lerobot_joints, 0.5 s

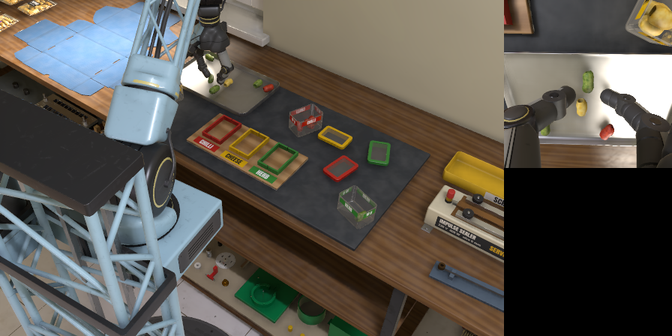R joints -15 51 13 88 -16 44 -46, 744 296 82, -1 -2 -100, 15 99 -2, 32, tips 0 -29 176, 30 125 157, 0 27 178, -30 124 157. Torso joints 489. Base. Camera -445 -563 1119, 61 37 -70, 52 -86 0
{"j1.pos": -14.8, "j2.pos": 51.1, "j3.pos": 13.4, "j4.pos": 87.9, "j5.pos": -16.3, "j6.pos": 44.2, "j7.pos": -45.7, "grip.pos": 21, "thumb_x.pos": 0.0, "thumb_y.pos": -28.7, "thumb_z.pos": 176.2, "index_x.pos": 30.3, "index_y.pos": 124.7, "index_z.pos": 157.0, "middle_x.pos": 0.0, "middle_y.pos": 27.0, "middle_z.pos": 178.2, "ring_x.pos": -30.3, "ring_y.pos": 124.5, "ring_z.pos": 156.9, "t1.pos": 488.5, "forward.pos": 0.0, "left.pos": 0.0, "turn_left.pos": 0.0}

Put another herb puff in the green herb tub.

{"j1.pos": -15.6, "j2.pos": 52.2, "j3.pos": 12.3, "j4.pos": 88.1, "j5.pos": -16.3, "j6.pos": 42.3, "j7.pos": -43.5, "grip.pos": 21, "thumb_x.pos": 0.0, "thumb_y.pos": -28.9, "thumb_z.pos": 176.1, "index_x.pos": 30.3, "index_y.pos": 124.7, "index_z.pos": 157.2, "middle_x.pos": 0.0, "middle_y.pos": 27.1, "middle_z.pos": 178.2, "ring_x.pos": -30.3, "ring_y.pos": 124.8, "ring_z.pos": 156.7, "t1.pos": 488.5, "forward.pos": 0.2, "left.pos": 0.0, "turn_left.pos": 0.0}
